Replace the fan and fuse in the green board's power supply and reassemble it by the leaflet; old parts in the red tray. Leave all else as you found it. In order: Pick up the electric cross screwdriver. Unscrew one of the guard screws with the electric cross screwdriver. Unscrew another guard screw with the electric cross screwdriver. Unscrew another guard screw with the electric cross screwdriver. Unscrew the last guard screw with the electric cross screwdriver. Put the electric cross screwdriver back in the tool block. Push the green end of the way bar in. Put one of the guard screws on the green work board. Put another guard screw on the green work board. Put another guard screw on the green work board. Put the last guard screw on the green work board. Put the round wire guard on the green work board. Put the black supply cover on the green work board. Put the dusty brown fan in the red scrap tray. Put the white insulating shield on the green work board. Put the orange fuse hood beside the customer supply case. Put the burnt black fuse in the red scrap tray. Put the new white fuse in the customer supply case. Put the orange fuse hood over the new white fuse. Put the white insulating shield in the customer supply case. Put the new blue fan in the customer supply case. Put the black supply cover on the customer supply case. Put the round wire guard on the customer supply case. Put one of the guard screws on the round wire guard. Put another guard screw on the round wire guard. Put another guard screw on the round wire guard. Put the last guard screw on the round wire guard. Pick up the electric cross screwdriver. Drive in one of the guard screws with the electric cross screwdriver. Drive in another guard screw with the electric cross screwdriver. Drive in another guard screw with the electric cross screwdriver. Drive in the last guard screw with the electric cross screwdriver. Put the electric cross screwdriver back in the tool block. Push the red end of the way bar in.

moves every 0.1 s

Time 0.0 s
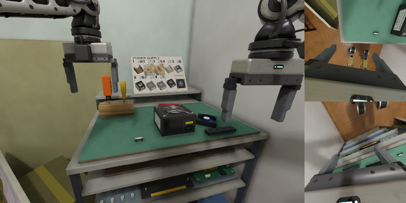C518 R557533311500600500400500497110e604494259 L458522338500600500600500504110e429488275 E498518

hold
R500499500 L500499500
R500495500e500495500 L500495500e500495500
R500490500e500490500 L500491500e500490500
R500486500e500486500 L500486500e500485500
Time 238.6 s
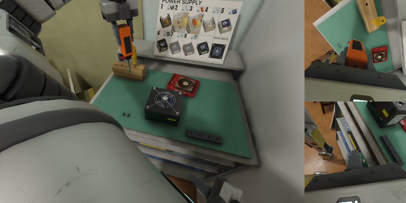C551 R535622264457563565545453576000e528596163 L475556367500600500585500553042e418526330 E544551

L517497466499518500500
L517497466499518500500
L517498466499519500500
L517498466500519499500e503495500
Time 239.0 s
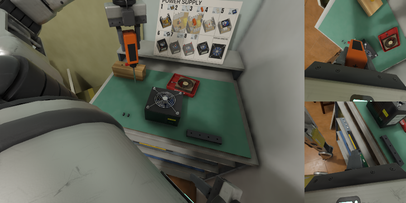C551 R535622264457563565545453576000e528596163 L483556352500600499596500527042e418526330 E544551

L517498467500518499500
L517498467499518500500
L517498466499519500500
L517498466499518500500
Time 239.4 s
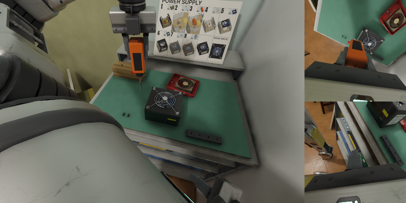C551 R535622264457563565545453576000e528596163 L490555337500600499600500499042e421523332 E544551

L516499468499517500500
L515500471500516500500
L512501477500513499500
L508502484499509499500
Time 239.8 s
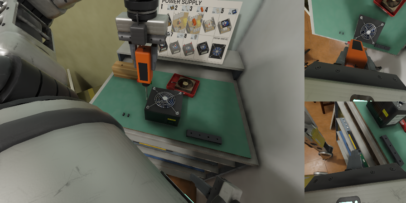C551 R535622264457563565545453576000e528596163 L495555326500600499598500479042e427521335 E544551

L504501491499504500500
hold
L500499500500500500500
hold
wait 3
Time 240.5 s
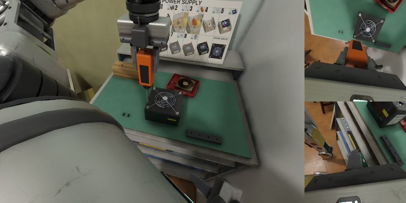C551 R535622264457563565545453576000e528596163 L496556324500600498597499475042e428521336 E544551

L500504500
L500511499
L499513498
L499510499
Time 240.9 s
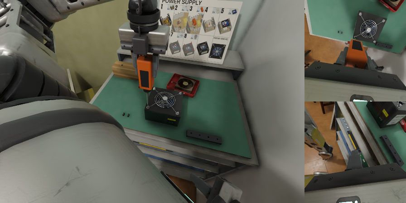C551 R535622264457563565545453576000e528596163 L496560323500600498597499475042e427522335 E544551

L500507500
L501507500
L500508500
hold
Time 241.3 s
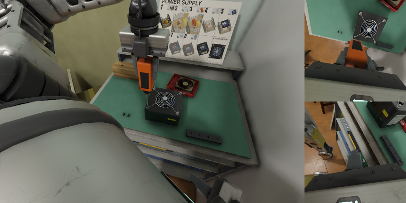C551 R535622264457563565545453576000e528597164 L496562324500600498597499475042e427523336 E544551

L500507501
L500506501
hold
hold
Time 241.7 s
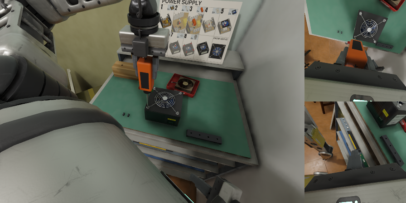C551 R535622264457563565545453576000e528596163 L496562324500600498597499475042e427523336 E544551

hold
hold
hold
hold
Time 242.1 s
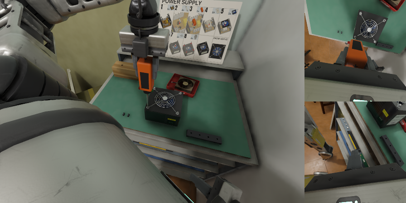C551 R535622264457563565545453576000e528597163 L496562324500600498597499475042e427523336 E544551

L500506501
hold
hold
hold
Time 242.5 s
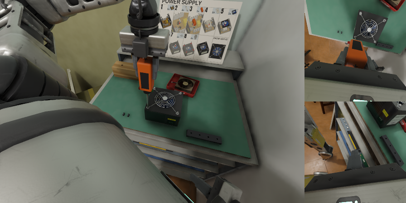C551 R535622264457563565545453576000e528597163 L496562324500600498597499475042e427523336 E544551

hold
L500506501
hold
hold
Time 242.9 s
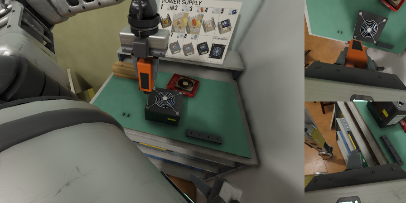C551 R535622264457563565545453576000e528596164 L496562324500600498597499475042e427523336 E544551

hold
L500506501
hold
hold
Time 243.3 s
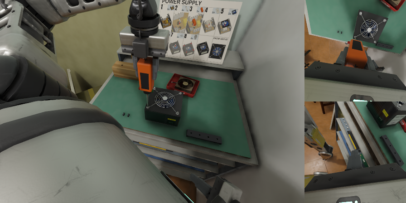C551 R535622264457563565545453576000e528596164 L496562324500600498597499475042e427523336 E544551

hold
L500505500
L500506500
hold
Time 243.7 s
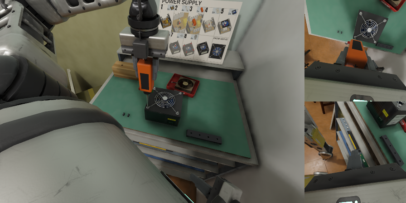C551 R535622264457563565545453576000e528597164 L496563324500600498597499476042e427523336 E544551

hold
hold
hold
hold
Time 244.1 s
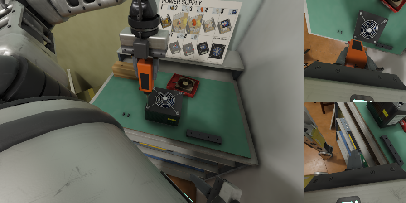C551 R535622264457563565545453576000e528597164 L496563324500600498597500478042e427523336 E544551

hold
hold
hold
hold
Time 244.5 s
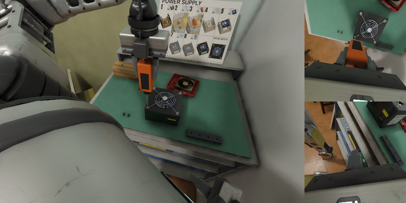C551 R535622264457563565545453576000e528597164 L496563324500600498597500476042e427523336 E544551

L500505501
hold
L500506501
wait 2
L500495501
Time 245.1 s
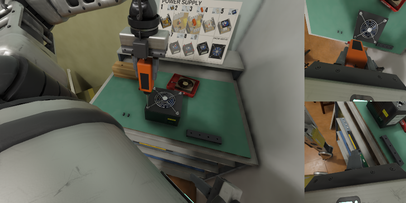C551 R535622264457563565545453576000e528596163 L496562324500600498597499476042e426523336 E544551

L501485502
L503476508
L505477517500501500500
L508487532
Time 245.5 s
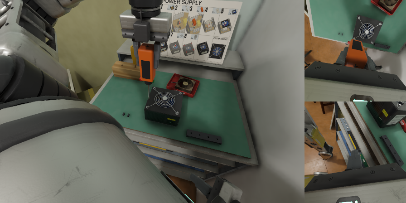C551 R535622264457563565545453576000e528597163 L498554329500600498597499474042e429521336 E544551

L510496543
L510502546501500500500
L510505542501501500500
L508507532
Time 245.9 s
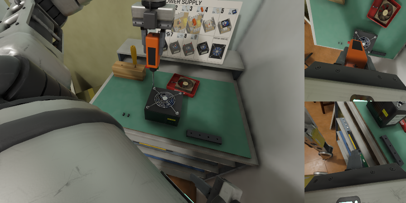C551 R535622264457563565545453576000e528596163 L502555348500600498596500474042e434522338 E544551

L506508521
L503505510
hold
hold
hold
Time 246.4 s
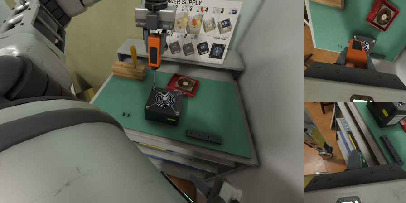C551 R535622264457563565545453576000e528596163 L503557352500600498596500474042e435523339 E544551

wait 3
L500502499
L500508498
L499512497
L499511498
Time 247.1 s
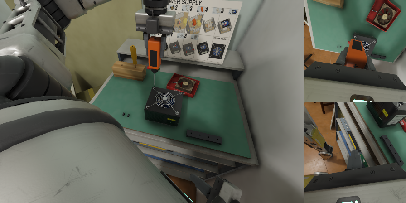C551 R535622264457563565545453576000e528596163 L503561351500600498596500474042e434524339 E544551

L500509499
L500510500
L500511501
L500510501
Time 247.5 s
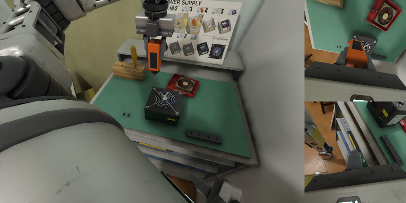C551 R535622264457563565545453576000e528597164 L503562351500600499596499474042e434524340 E544551

L500509501
L500508501
hold
hold
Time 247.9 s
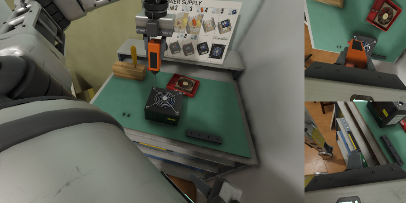C551 R535622264457563565545453576000e528597164 L503562351500600499596500474042e434524339 E544551

hold
hold
hold
hold
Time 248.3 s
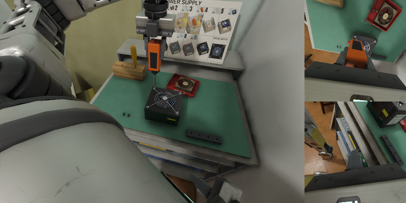C551 R535622264457563565545453576000e528597164 L503562351500600499596500474042e434524339 E544551

hold
hold
L500508500
hold
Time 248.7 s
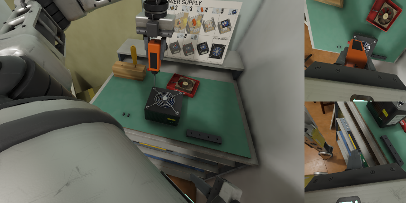C551 R535622264457563565545453576000e528597164 L503562351500600499596500474042e434524339 E544551

hold
hold
hold
hold
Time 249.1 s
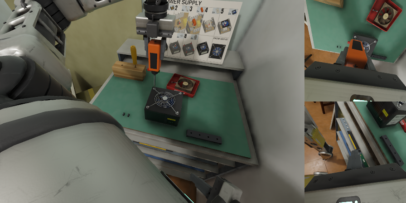C551 R535622264457563565545453576000e528597164 L503562351500600499596500474042e434524339 E544551

L500508501
hold
hold
hold
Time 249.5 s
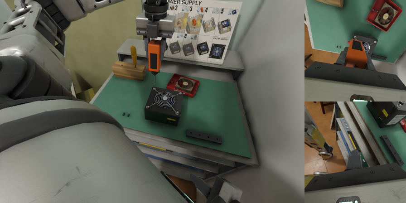C551 R535622264457563565545453576000e528597164 L503563351500600499597500474041e434524339 E544551

hold
hold
L499508501
hold
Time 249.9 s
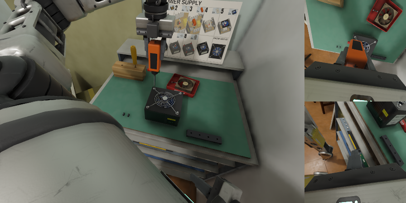C551 R535622264457563565545453576000e528597164 L503563351500600499597499475042e434524339 E544551

hold
L500507500
hold
hold
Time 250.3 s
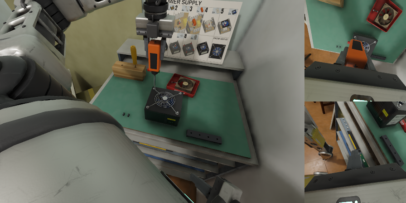C551 R535622264457563565545453576000e528597164 L503563351500600499597499475042e434524339 E544551

L500497500
L501486500
L509477498
L520473495
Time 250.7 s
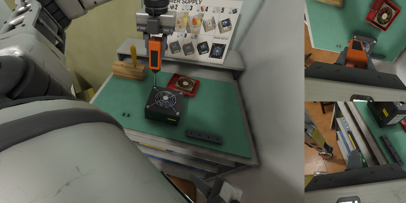C551 R535622264457563564545453576000e528596163 L505558351500600498597499474042e436523339 E544551

L535483491
L545496490
L547503489
L543505489
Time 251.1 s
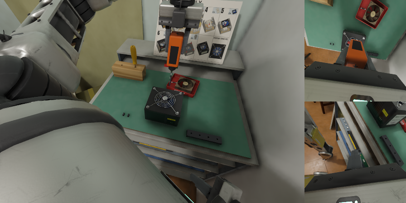C551 R535622264457563565545453576000e528596163 L523555346500600498596500474042e453520343 E544551

L533507492
L522507495500501499500e517497500
L510504498e509499500
L503500499e502500500
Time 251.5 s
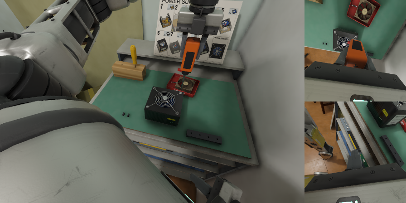C551 R534622264457563565546453576000e528596163 L533558344500600498596499473042e463520344 E544551

hold
hold
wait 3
L500502499500499500500
L500507497500498500500
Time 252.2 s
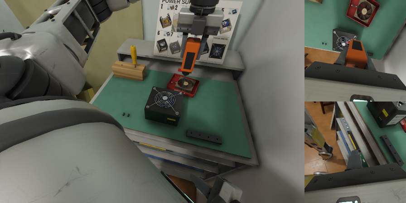C551 R535622264457563565545453576000e528596163 L533558344500600498596499473042e463520344 E544551

L500511497500498501500
L500511499
L501510500
L500510500
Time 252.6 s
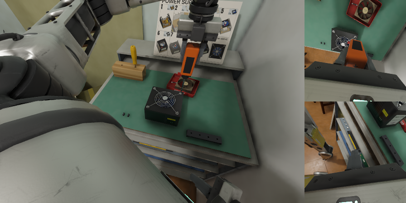C551 R535622264457563565545453576000e528597164 L534562343500600498597499475042e463521344 E544551

L500511500
L500510501
L499509501
hold
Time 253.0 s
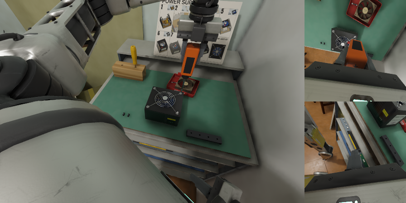C551 R535622264457563565545453576000e528597164 L534562343500600498597499475042e463521345 E544551

hold
hold
hold
hold
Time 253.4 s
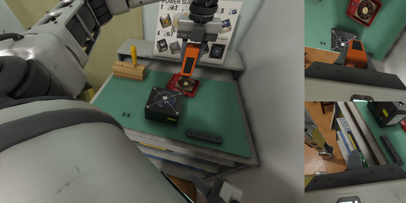C551 R535622264457563565545453576000e528597164 L534562343500600499597499475042e463521345 E544551

hold
hold
hold
L500509500
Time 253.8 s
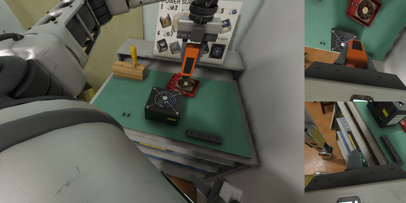C551 R535622264457563565545453576000e528597164 L534562343500600499597499475042e463521344 E544551

hold
hold
L499508501500500500500
hold
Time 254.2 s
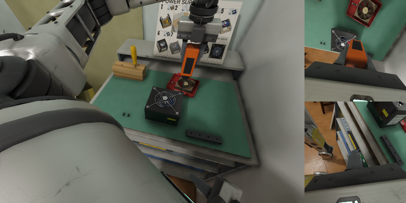C551 R535622264457563565545453576000e528597164 L534562343500600499597499475042e463521345 E544551

L499508501
L500509501
hold
hold
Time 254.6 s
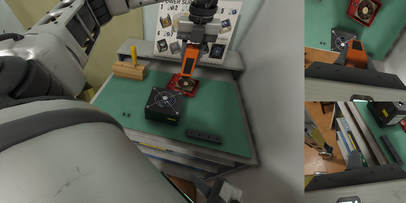C551 R535622264457563565545453576000e528597164 L534562343500600499597499475041e463522345 E544551

hold
hold
L500509501
hold
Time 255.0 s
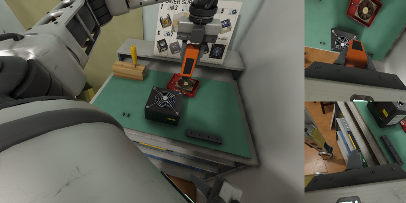C551 R535622264457563565545453576000e528597164 L534562343500600499597499476042e463522345 E544551

hold
hold
L500510500
hold
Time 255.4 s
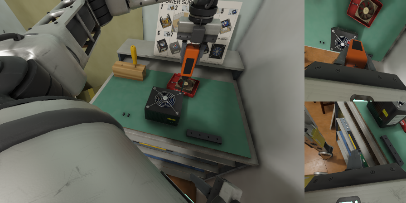C551 R535622264457563565545453576000e528597164 L534562343500600498597499478042e463522345 E544551

hold
hold
hold
L500509501
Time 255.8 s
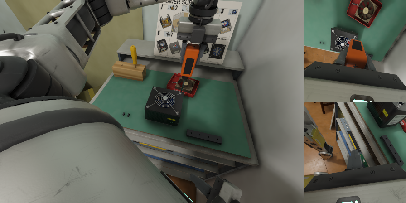C551 R535622264457563565545453576000e528597164 L534563343500600499597499477042e463522345 E544551

hold
hold
hold
hold
L500498501
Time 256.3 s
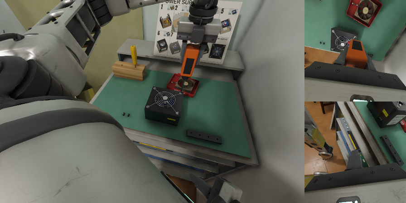C551 R535622264457563565545453576000e528597164 L534562343500600499597499476042e463522345 E544551

L499487499
L497478492
L495473482
L491486469500501501500
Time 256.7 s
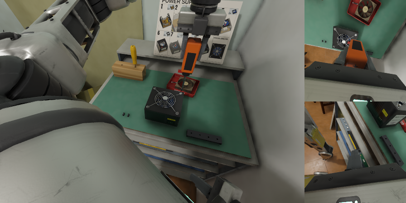C551 R535622264457563565545453576000e528597163 L532555339500600499597499475042e462519344 E544551

L489496461
L488502458
L488505460
L491507470499501500500
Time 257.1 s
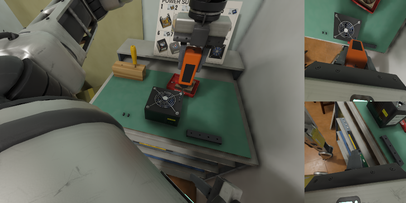C551 R535622264457563565545453576000e528597163 L528555324500600499597500474042e461519344 E544551

L495508481
L497505491e499500500
L499501497e498498500
Le499498500
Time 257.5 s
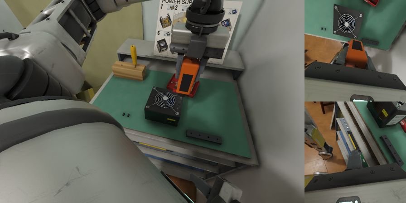C551 R535622264457563565545453576000e528596163 L526558316500600498596500473042e460519344 E544551

hold
hold
hold
hold
L500502498
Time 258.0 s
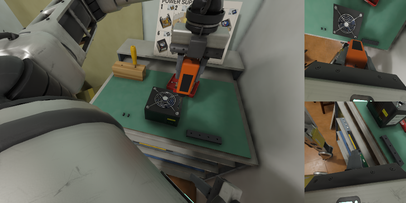C551 R535622264457563565545453576000e528596163 L526558316500600498596500474042e460519344 E544551

L501507496
L501508497
L500507498
L500508499
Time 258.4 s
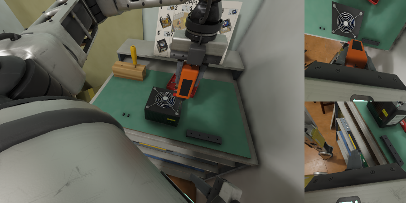C551 R535622264457563565545453576000e528596163 L526562315500600498596500474042e461520344 E544551

L500508500
L500509500
hold
L500508501
